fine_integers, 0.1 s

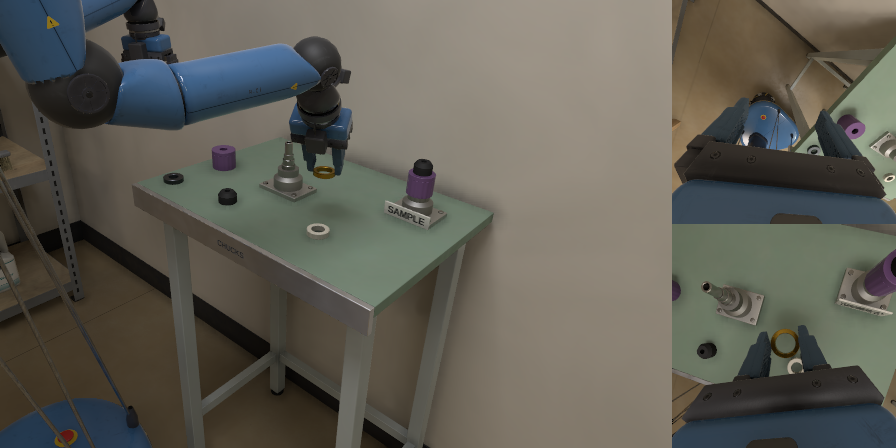R 576 -124 110, 36 33 -87, 68 -73 0, 40. L 435 372 131, 8 -1 -100, 64 -76 6, 94. Base. Camera 75 -839 464, 53 70 -48, 82 -57 6
57594,-12355,10956,-26774,-10466,-6922,3963,43460,37175,13123,29185,10664,1124,9400,0,0,0

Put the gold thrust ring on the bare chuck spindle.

57884,-7340,12577,-26692,-10650,-6898,2999,43455,37186,13117,29177,10662,1128,9400,-1,4,3
